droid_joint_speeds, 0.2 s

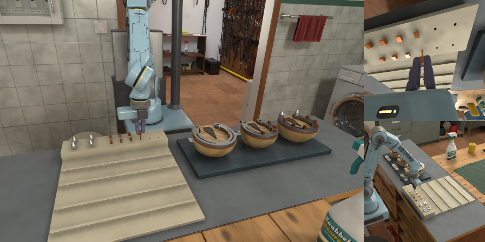R joints 20 14 8 131 -15 41 -20, 403 -83 82, 0 -1 -100, -1 100 -1, 8. Torso joints 438. Base. Camera 1159 -196 486, -85 30 -44, 31 95 3

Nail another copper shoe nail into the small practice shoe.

[-0.07, -0.36, 0.06, -0.32, -0.12, 0.80, -0.19, 1.00, 0.000, 0.000, 0.000, 0.00]
